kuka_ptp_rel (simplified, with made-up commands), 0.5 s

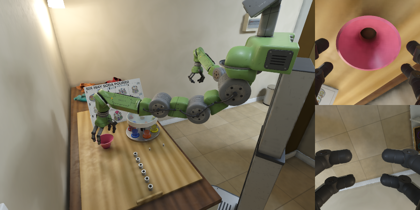R joints 34 15 83 17 118 151 42, 495 -479 193, 0 0 -100, 75 66 0, 34, tips 19 -25 130, 18 25 130, -18 24 130, -18 -25 130. L joints 19 48 30 19 37 -107 -70, 694 392 99, 15 1 -99, -8 100 0, 102, tips 18 59 146, 18 -59 147, -18 -59 147, -18 59 147. Torso joints 734. Base. Camera -23 894 719, 50 -74 -46, -83 -55 -1

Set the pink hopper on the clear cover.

R: PTP_REL {A1 -0.01, A2 0.05, A3 -0.07, A4 -0.01, A5 0.01, A6 -0.02, A7 0.02}
R: GRIP(34.2)
L: PTP_REL {A1 0.08, A2 0.31, A3 -2.94, A4 0.40, A5 -1.45, A6 3.06, A7 -1.63}
L: GRIP(102.3)
